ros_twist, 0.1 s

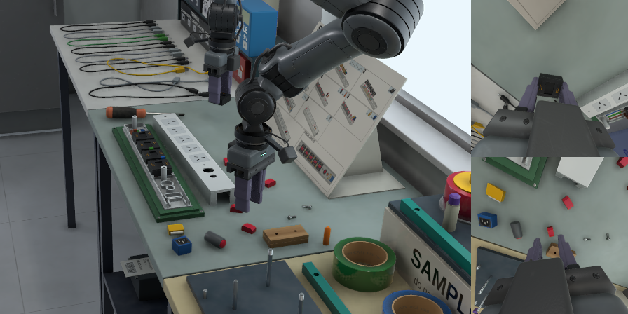R 211 -154 70, 0 0 -100, 81 58 0, 34. L 335 378 71, 0 1 -100, -76 -65 -1, 43. Base. Camera -280 -1317 786, 33 83 -44, 94 -34 5

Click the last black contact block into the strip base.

right_twist: {linear: {x: 0.011, y: 0.003, z: -0.011}, angular: {x: 0.00, y: 0.00, z: 0.00}}
right_gripper: {position: 0.034}
left_twist: {linear: {x: -0.254, y: -0.078, z: 0.022}, angular: {x: 0.01, y: -0.03, z: -0.91}}
left_gripper: {position: 0.033}
cmd_vel: {linear: {x: 0.000, y: 0.000}, angular: {z: 0.00}}
